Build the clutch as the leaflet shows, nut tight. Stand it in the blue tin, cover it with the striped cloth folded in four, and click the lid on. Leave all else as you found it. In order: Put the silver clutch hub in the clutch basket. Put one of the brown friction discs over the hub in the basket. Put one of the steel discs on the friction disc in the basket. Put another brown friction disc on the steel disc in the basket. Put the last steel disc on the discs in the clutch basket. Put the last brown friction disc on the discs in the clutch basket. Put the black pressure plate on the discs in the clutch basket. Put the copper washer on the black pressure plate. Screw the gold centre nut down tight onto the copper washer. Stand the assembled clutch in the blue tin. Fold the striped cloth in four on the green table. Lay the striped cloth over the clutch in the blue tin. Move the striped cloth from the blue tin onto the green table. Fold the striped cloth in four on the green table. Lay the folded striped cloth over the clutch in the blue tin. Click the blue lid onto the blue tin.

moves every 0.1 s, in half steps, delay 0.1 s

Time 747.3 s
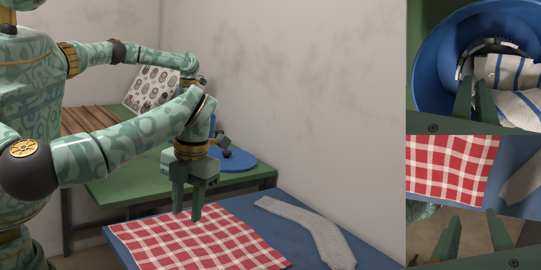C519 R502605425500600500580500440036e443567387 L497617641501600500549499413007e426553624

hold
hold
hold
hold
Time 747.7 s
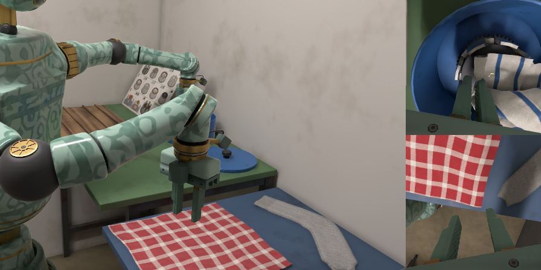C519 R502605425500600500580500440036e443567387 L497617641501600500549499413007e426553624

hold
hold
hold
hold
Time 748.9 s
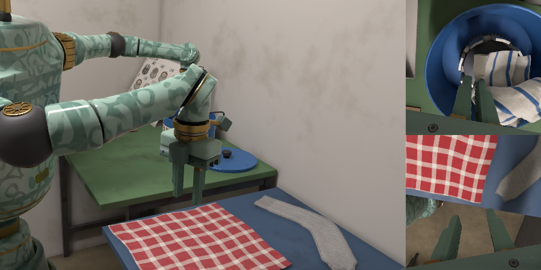C519 R502593425501600500580499440036e441548388 L496605641501600500549499413007e425544624

R500458500e493448509 L500456500e500462498
R500460500e493452509 L498460498e498466498
R500460500e493454509 L500460498e498468498
R498462498e493456509 L500462500e499468496
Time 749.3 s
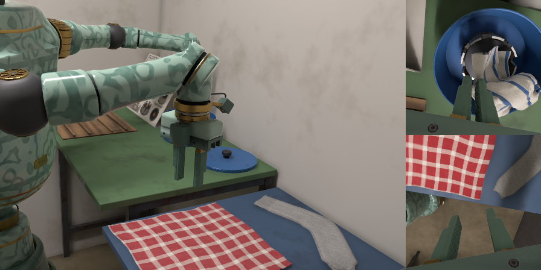C519 R502583425501600500580499440036e439538390 L496596641501600500549499413007e425537623

R500460498e493452509 L500458500e501464496
R500460500e495452511 L498458500e499466496
R500466500e495456511 L498466500e501470496
R498480500500500502500e497472508 L500480500e503480496
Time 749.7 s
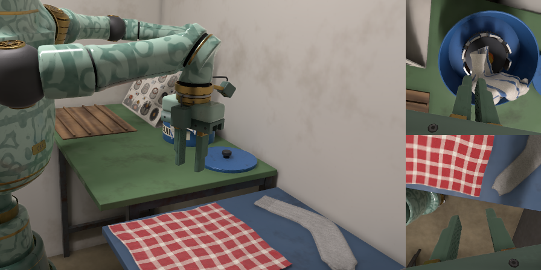C519 R502575425501600500580499440036e438528392 L496588641501600500549499413007e426530622

R500494500e499488504 L500494500e502494498
hold
hold
hold
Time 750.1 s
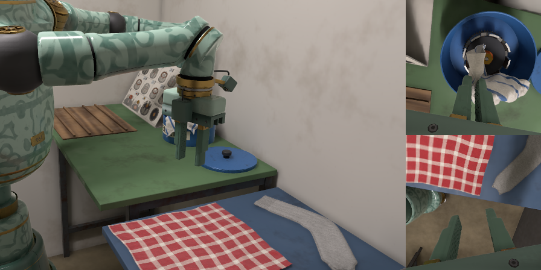C519 R502575425500600500580500440036e438527392 L497588641501600500549499413007e426529622

hold
hold
L499492490
L495484480
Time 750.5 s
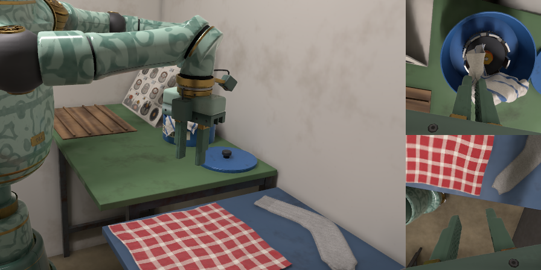C519 R502575425500600500580500440036e438527392 L496587641501600500549499413007e426529622

L492472469
L489464459
L488462453
L488462453
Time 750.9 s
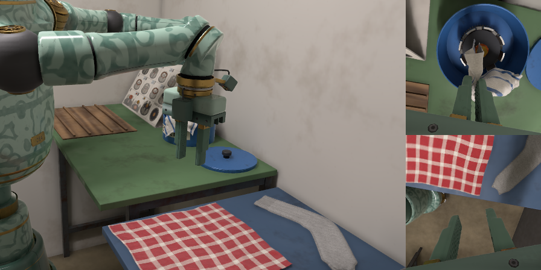C519 R502575425500600500580500440036e438527392 L495582633501600500549499413007e422527624

L487462451
L487462451
L485466451
L483470450
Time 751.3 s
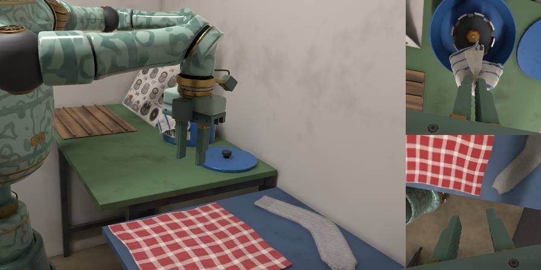C519 R502575425500600500580500440036e438527392 L492574623501600500549499413007e419524625

L481474448
L481478446
L476482445
L475486445
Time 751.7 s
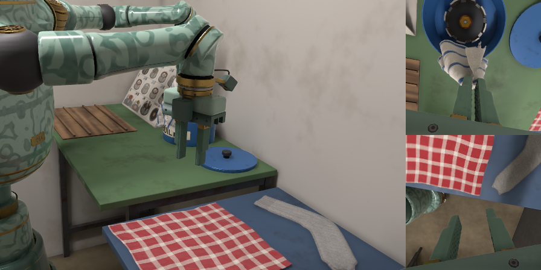C519 R502575425500600500580500440036e438527392 L488569613501600500549499413006e416523626

L475490445
L475492447
L473494447
L473494447
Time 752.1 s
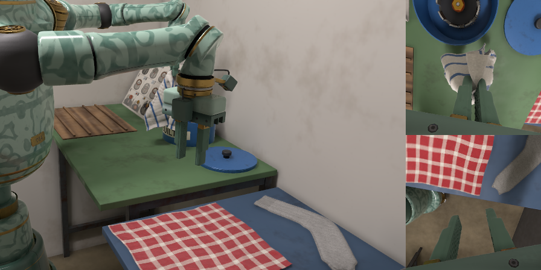C519 R502575425500600500580500440036e438527392 L483567601501600500549499413006e414522627

L478496457
L484496470
L492498485
hold
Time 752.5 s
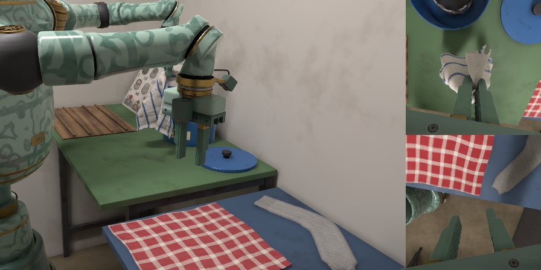C519 R502575425500600500580500440036e438527392 L479567593501600500549499413006e414522627

hold
hold
hold
hold
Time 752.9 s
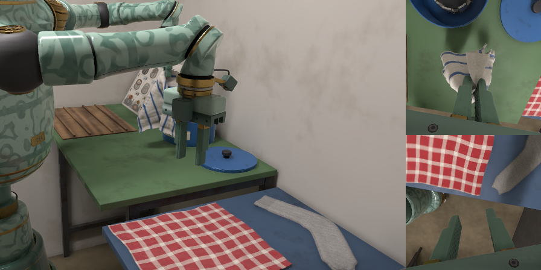C519 R502575425500600500580500440036e438527392 L479567593501600500549499413006e414522627

hold
hold
hold
hold
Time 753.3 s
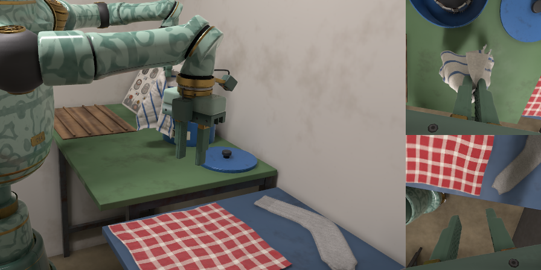C519 R502575425500600500580500440036e438527392 L479567593501600499549499413006e414522627

hold
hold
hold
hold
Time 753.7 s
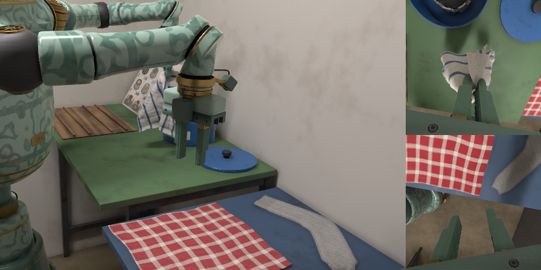C519 R502575425500600500580500440036e438527392 L479567593501600499549499413006e414522627

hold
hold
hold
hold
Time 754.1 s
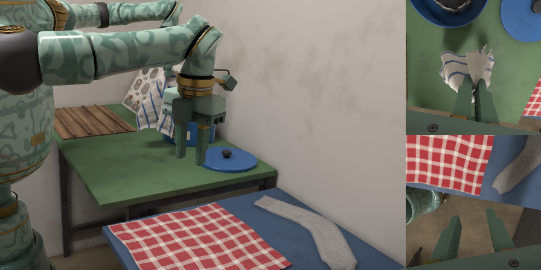C519 R502575425500600500580500440036e438527392 L479567593501600499549499413006e414522627

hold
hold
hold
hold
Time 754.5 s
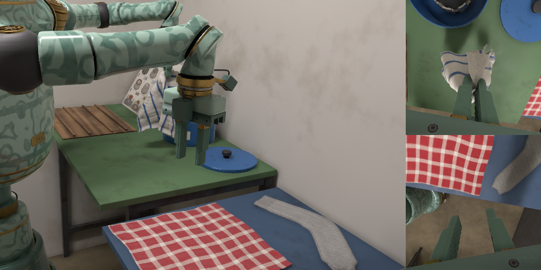C519 R502575425500600500580500440036e438527392 L479567593501600499549499413006e414522627

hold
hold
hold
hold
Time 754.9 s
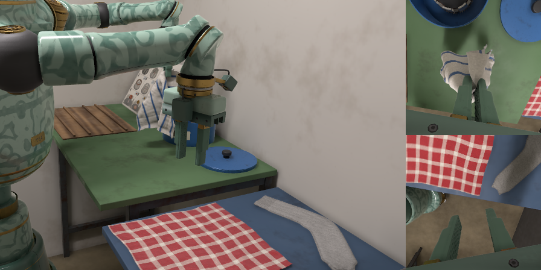C519 R502575425500600500580500440036e438527392 L479567593501600499549499413006e414522627

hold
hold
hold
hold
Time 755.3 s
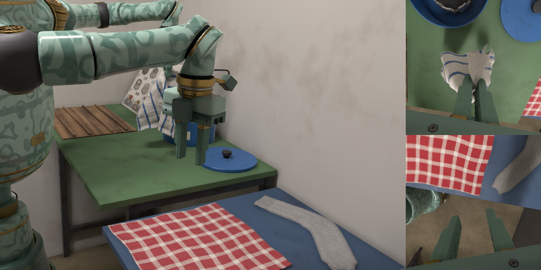C519 R502575425500600500580500440036e438527392 L479567593501600499549499413006e414522627

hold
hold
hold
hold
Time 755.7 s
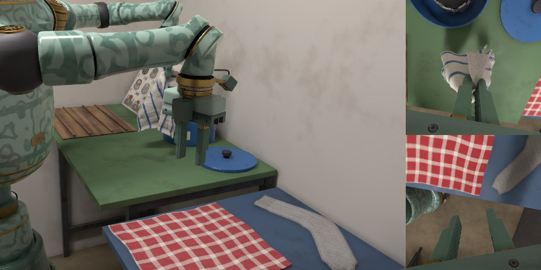C519 R502575425500600500580500440036e438527392 L479567593501600499549499413006e414522627

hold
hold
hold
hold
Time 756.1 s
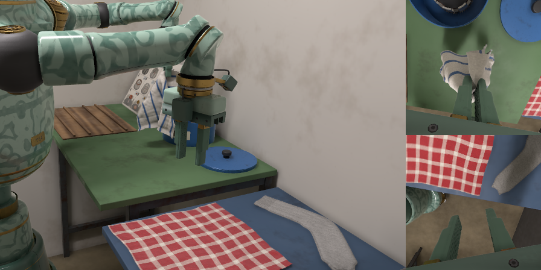C519 R502575425500600500580500440036e438527392 L479567593501600499549499413006e414522627

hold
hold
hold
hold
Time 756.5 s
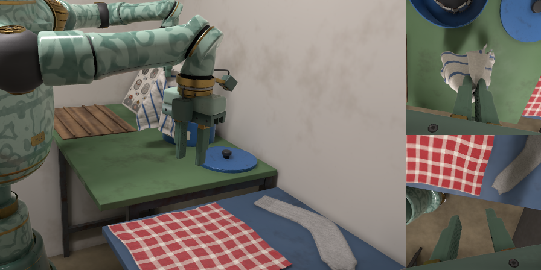C519 R502575425500600500580500440036e438527392 L479567593501600499549499413006e414522627

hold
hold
L498498498500508500500
L498498498500516502500
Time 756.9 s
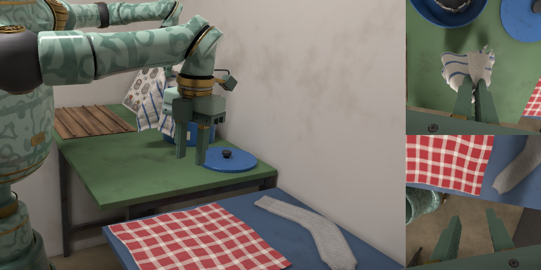C519 R502575425500600500580500440036e438527392 L479567593501600500546499411006e414522627

L496500497500528500500
L496500497500536500500
L493500495500540500500
L491500495500540500500
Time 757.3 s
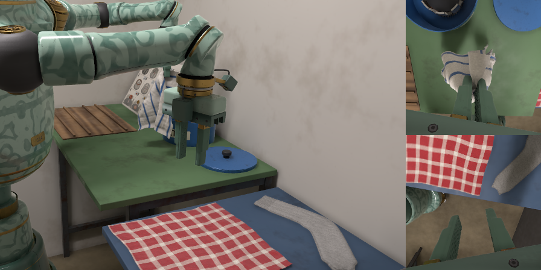C519 R502575425500600500580500440036e438527392 L478567592500600500522499402006e414522627

L489502493500540500500
L489502491500542500500
L489502491500542500500
L489502491500540500500
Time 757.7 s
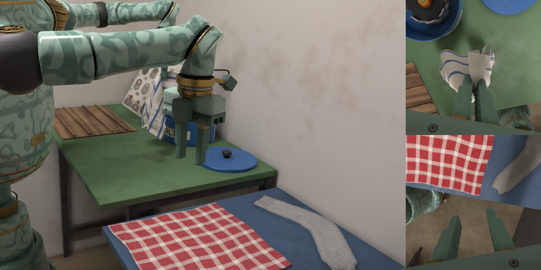C519 R502575425500600500580500440036e438527392 L476568591501600500492500400006e413521627

L487502490500540500500
L487502490500540500500
L487502490500540500500
L487502490498540500500
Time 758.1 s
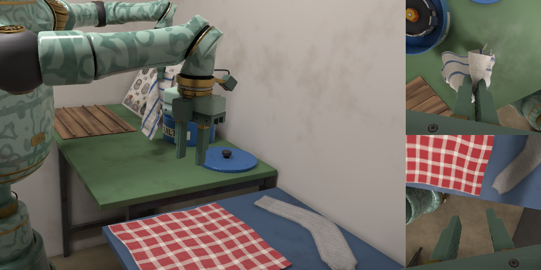C519 R502575425500600500580500440036e438527392 L473568589501600500467500405006e412521627

L487502490498540500500
L485502490500540500500
L485502490500540500500
L487502490500540502500
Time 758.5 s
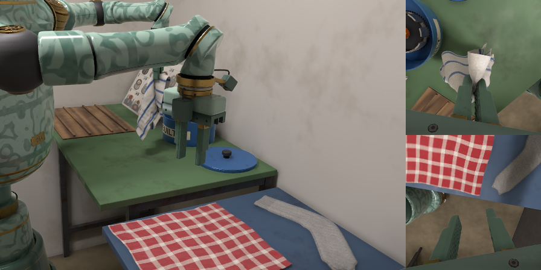C519 R502575425500600500580500440036e438527392 L470569587501600499438500421006e410520628

L489502489500540502500
L489502489500542500500
L487502492500542500500
L489500493500540500500
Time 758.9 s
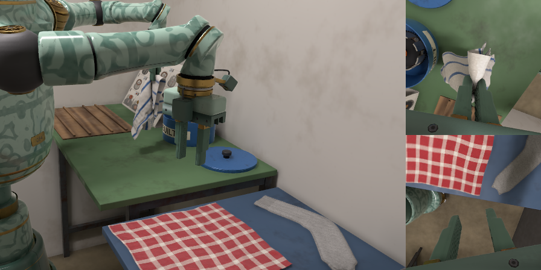C519 R502575425500600500580500440036e438527392 L468569585500600500420500440006e410520628

L491500493500540500500
L491500493500540500500
L491502495500540500500
L493500495500540500500
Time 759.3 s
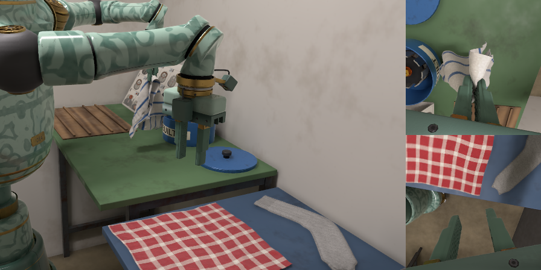C519 R502575425500600500580500440036e438527392 L466570584500600500406500466006e409520628

L496500497500540500500
L498500498498540500495
L498500500498540500500
L498498500500540500500
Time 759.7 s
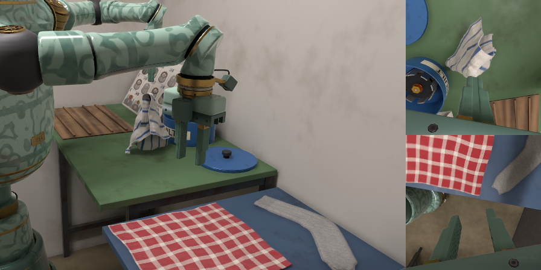C519 R502575425500600500580500440036e438527392 L466570583500600499400500494000e409519628

L498498500500534498500
hold
L500500500500504500500
hold
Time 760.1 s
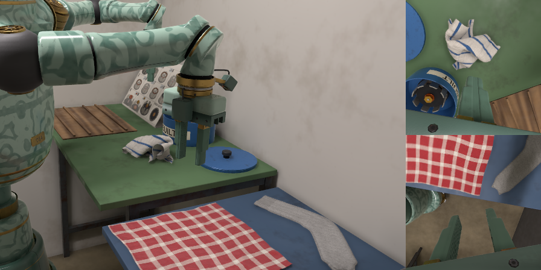C519 R502575425500600500580500440036e438527392 L466570583501600499400501510000e408519628

hold
L498500500500500500500
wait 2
L500498500
hold
B500501506
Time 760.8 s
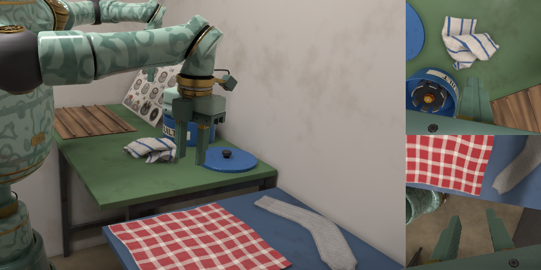C519 R502575425500600500580500440036e438527392 L466570583500600499400500510000e408519628

B499502518
B498503533
B496505546
B496507557
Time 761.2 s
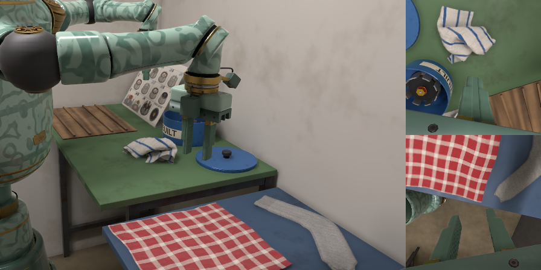C519 R507575437500600500585500447036e446527400 L458570592500600500400500501000e397519632

B495508566
B495508573
B494508577
B494508578
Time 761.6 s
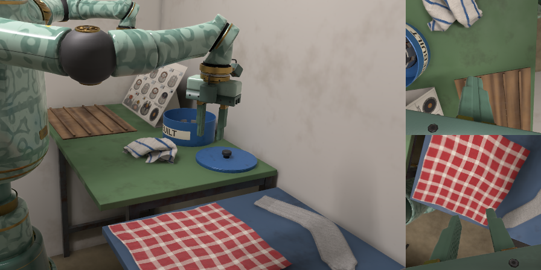C519 R514575470500600500594500466036e462527421 L434570612500600500402500481000e366519638

B494508575
B495508570
B496507562
B496505552
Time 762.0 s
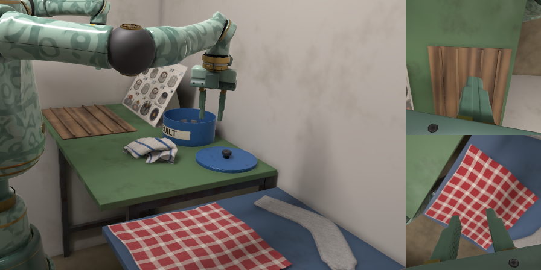C519 R514575503500600500599500485036e473527445 L407570626501600500408500461000e335519638

B497504540
B498503527
B499502512
hold
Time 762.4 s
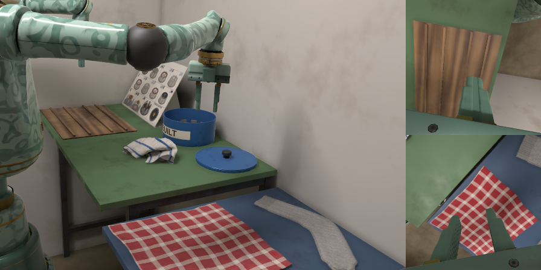C519 R512575517500600500600500494036e476527455 L395570630501600500411500454000e322519636

hold
hold
hold
hold
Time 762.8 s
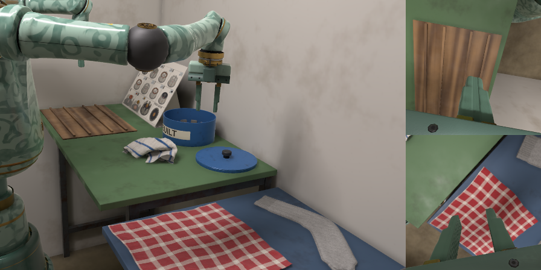C519 R512575517500600500600500494036e476527455 L395570630501600500411500454000e323519636

R493504507500500500506 L505506493500500500540
R484512516 L512516486500500500540
R468524533 L521528479500500500540
R454536548500502500500 L531538474500498500540
